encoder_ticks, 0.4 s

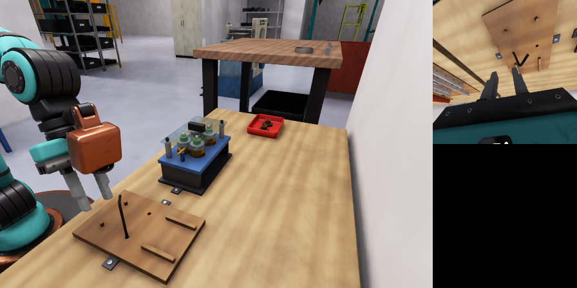R joints 5 -8 114 -11 52 13, 642 -89 121, 37 -19 -91, 25 96 -10, 30. Camera 952 -309 412, -29 82 -49, 94 33 0
2109,1954,3349,1919,2634,2196,30

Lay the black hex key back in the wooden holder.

2184,1888,3460,2210,2388,1650,22
